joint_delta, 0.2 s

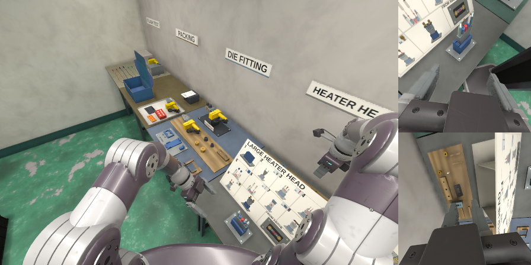R joints 40 11 17 96 1 49 105, 375 -453 303, 10 -8 -99, -56 82 -12, 27. L joints -14 7 66 81 58 54 -148, 317 -32 151, -29 -63 -72, -91 41 0, 94. Torso joints 747. Base. Camera 24 0 828, 73 1 -69, 1 -100 0

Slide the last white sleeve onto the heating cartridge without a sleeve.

R521591504432495485482500 L500500500500499500501500 B500500500
